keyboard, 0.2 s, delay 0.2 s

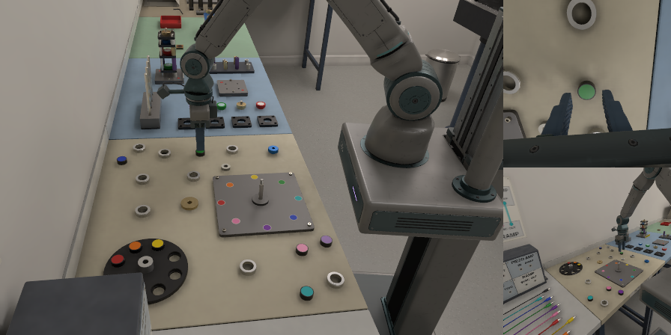R -109 599 949, 0 100 0, -14 1 99, 37. Base. Camera 1490, 3 58 81, 100 -5 0

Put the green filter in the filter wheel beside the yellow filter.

> f13
